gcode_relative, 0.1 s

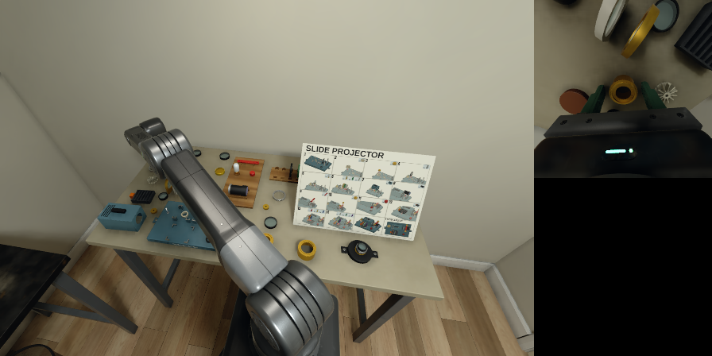R 591 557 25, 0 0 -100, -64 77 0, 65. Base. Camera -87 17 751, 70 12 -70, 17 -99 0

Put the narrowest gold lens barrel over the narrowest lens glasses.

G91 G1 X0.0 Y0.0 Z0.0 A-0.1 B0.1 C0.0 S25.5
